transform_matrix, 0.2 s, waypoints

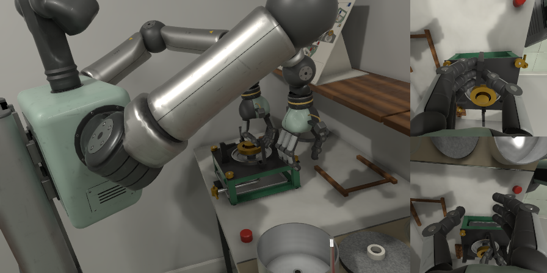R 524 -222 1022, 0 0 -100, -96 27 1, 51, tips 0 -35 145, 23 33 146, 0 34 147, -23 33 147. L 545 -39 1012, 4 -10 -99, -85 52 -8, 4, tips 0 12 144, 23 -9 147, 0 -9 146, -23 -10 146. Base. Camera -71 -751 1448, 47 80 -38, 81 -56 -17
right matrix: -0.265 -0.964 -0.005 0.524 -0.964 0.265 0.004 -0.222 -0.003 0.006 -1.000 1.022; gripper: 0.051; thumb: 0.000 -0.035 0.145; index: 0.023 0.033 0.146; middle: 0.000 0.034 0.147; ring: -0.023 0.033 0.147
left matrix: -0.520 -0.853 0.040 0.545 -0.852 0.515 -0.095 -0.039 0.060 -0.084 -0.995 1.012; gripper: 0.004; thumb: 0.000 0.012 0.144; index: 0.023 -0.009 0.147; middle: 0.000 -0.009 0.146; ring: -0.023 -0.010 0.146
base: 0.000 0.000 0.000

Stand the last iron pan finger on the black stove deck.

right matrix: -0.265 -0.964 -0.006 0.524 -0.964 0.265 0.003 -0.222 -0.002 0.006 -1.000 1.022; gripper: 0.052; index: 0.023 0.033 0.147; ring: -0.023 0.034 0.146
left matrix: -0.401 -0.915 0.038 0.545 -0.913 0.396 -0.100 -0.039 0.076 -0.074 -0.994 1.005; gripper: 0.000; thumb: 0.000 -0.011 0.132; index: 0.023 0.004 0.141; middle: 0.000 0.002 0.141; ring: -0.023 0.002 0.141
